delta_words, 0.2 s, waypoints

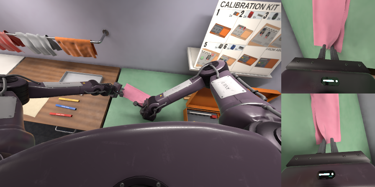R 33 681 279, -7 76 65, 44 -56 70, 15. L -153 684 394, 34 83 45, -45 56 -69, 15. Base. Head -6 62. Camera 712, 0 88 47, 100 0 0

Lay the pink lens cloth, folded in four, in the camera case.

R left 6 up 3 near 10 tipaway 0 open 3 L left 5 up 4 near 9 tipaway 0 open 3 B500500500
